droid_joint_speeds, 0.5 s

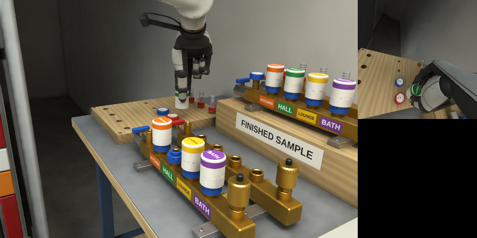R joints 13 30 73 16 72 -92, 741 -24 964, -1 0 -100, 69 72 0, 30, tips 21 41 176, 33 93 178, 8 92 178, -14 60 80, -31 59 73. Torso joints 403. Base. Camera 153 -672 1202, 62 70 -34, 75 -66 2

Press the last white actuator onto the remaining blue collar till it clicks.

[-0.11, -0.41, 0.58, 0.00, -0.68, 0.90, 0.89, 0.000, 0.000, 0.000, 0.000, 0.000, 0.000, 0.000, 0.000, 0.000, 0.000, 0.000, 0.000, 0.000, 0.000, 0.000, 0.000, 0.000, 0.000, 0.000]
